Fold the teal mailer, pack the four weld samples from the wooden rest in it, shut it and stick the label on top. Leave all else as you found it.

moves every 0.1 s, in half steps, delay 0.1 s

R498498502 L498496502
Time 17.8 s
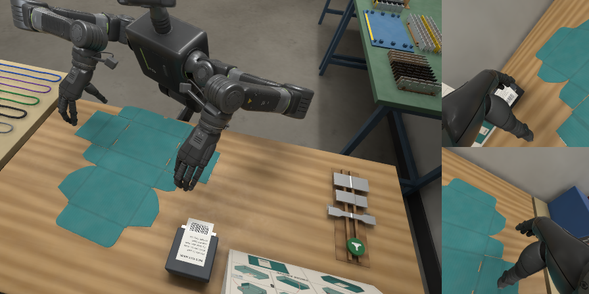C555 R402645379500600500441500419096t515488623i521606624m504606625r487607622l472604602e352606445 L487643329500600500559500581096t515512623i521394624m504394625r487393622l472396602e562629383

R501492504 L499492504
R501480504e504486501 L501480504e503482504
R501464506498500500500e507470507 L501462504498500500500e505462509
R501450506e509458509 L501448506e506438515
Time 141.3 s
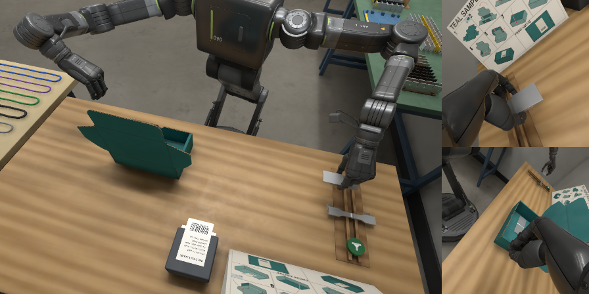C555 R404644401500600501597500476000t513541624i522549625m504550625r488551622l472553609e390622473 L596662332500600500523500597021t515479624i516430625m506455563r490457556l478458551e646600420

L385496531
L387496531
L387496531500502502500
L385496531
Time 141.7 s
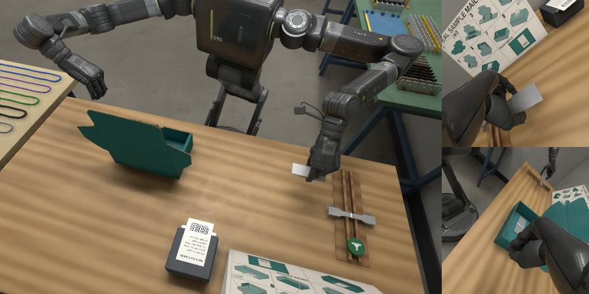C555 R404644400500600501597500476000t513541624i522549625m504550625r488551622l472553609e390622473 L573662338500600500523500597021t515479624i516430625m506455563r490457556l478458551e642606409

L385496531500502500500
L387496531e433548418
L387496531e423542417
L389496533e413538421
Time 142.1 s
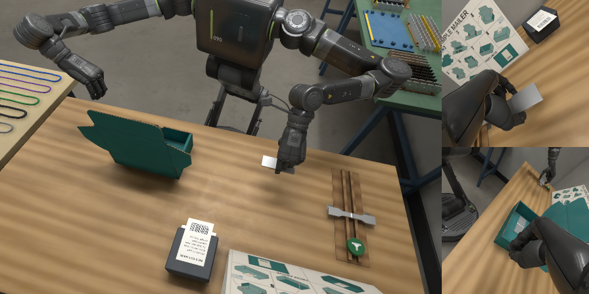C555 R404644400500600501597500476000t513541624i522549625m504550625r488551622l472553609e390621473 L550662344500600500524500597021t515479624i516430625m506455563r490457556l478458551e631616394

L387496533
L385496533500502500500
L387496531
L387496533
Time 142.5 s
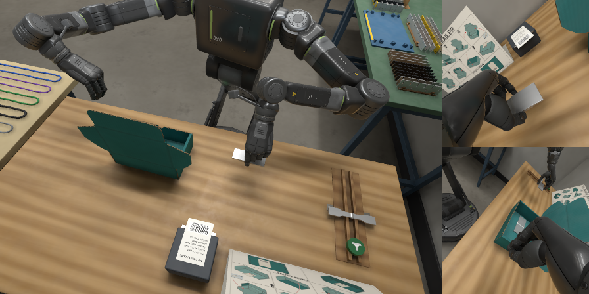C555 R404644400500600501597500476000t513541624i522549625m504550625r488551622l472553609e390621473 L527661350500600500525500597021t515479624i516430625m506455563r490457556l478458551e612624378

L387496533e377516456
L387496533500502500500e376510466
L391496531e380508476
L391498531e379508486
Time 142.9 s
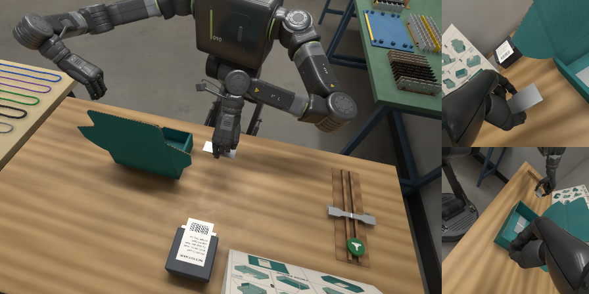C555 R404644400500600501597500476000t513541624i522549625m504550625r488551622l472553609e390621473 L503661356500600500525500597021t515479624i516430625m506455563r490457556l478458551e587628369

L393502526e382506495
L394504522e391502502
L395510518e396502510
L395512516e397502518
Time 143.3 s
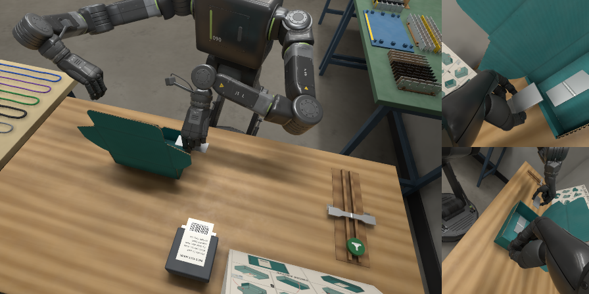C555 R404644400500600501597500476000t513541624i522549625m504550625r488551622l472553609e390621473 L480662362501600500526500597021t515479624i516430625m506455563r490457556l478458551e562630367

L403514513e408502522
L412514510t503480495e420498523
L438510506e442500520
L470502504
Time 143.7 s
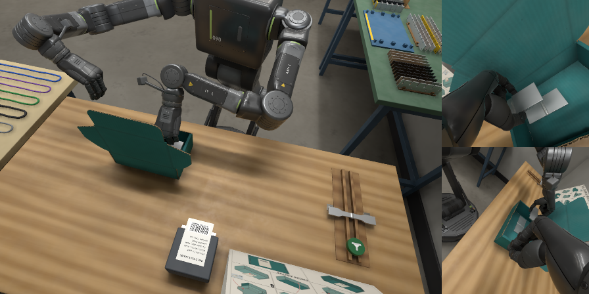C555 R404644401500600501597500476000t513541624i522549625m504550625r488551622l472553609e390621473 L460665364501600500526500597021t515479624i516430625m506455563r490457556l478458551e543630371

L496498501
hold
hold
hold
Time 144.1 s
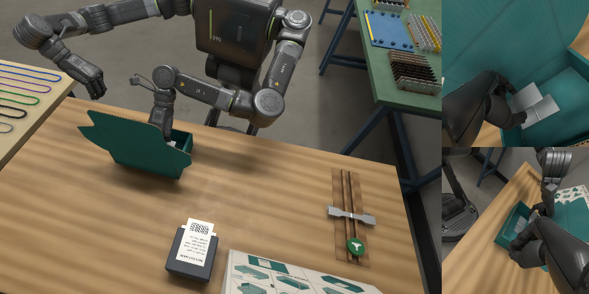C555 R404644400500600501597500476000t513541624i522549625m504550625r488551622l472553609e390621473 L456666365501600500526500597021t516479624i516430625m506455563r490457556l478458551e539630373

hold
L504498501
L506498501
hold
